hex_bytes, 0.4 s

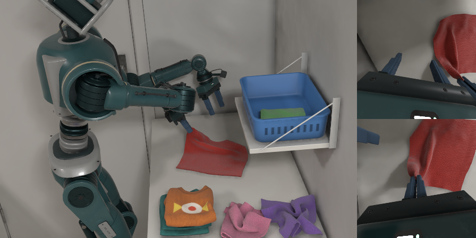R -34 994 1736, 47 88 6, 13 0 -99, 4. L 87 969 1854, 30 93 -20, -54 -1 -84, 74. Base. Camera 1845, -4 48 88, 100 8 0

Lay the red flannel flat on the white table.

6356F193279F7718DDFFF800800800800800800537800800800
